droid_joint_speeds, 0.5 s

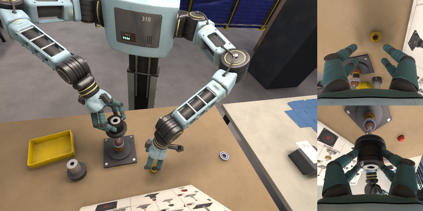R joints 102 37 -111 106 -77 42 78, 481 -4 1063, 14 53 -84, -97 26 0, 47, tips 20 -31 130, 19 32 131, -19 30 131, -19 -29 131. L joints 87 35 -113 82 -82 57 49, 528 149 922, 2 -17 -98, 100 10 1, 56, tips 19 36 131, 19 -36 131, -19 -36 131, -19 36 131. Torso joints 800. Base. Camera 814 144 1544, -69 0 -73, -12 99 11

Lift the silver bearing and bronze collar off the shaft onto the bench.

[0.17, 0.37, -0.10, 0.46, -0.10, 0.02, 0.11, 0.72, 0.000, 0.000, 0.000, 0.002, 0.000, 0.001, 0.002, 0.001, 0.000, 0.002, -0.002, 0.001, -0.06, 0.30, 0.12, 0.62, -0.09, -0.55, 0.45, 0.50, 0.000, 0.000, 0.000, 0.000, 0.000, 0.000, 0.000, 0.000, 0.000, 0.000, 0.000, 0.000, 0.001, 0.000, 0.000, 0.000]
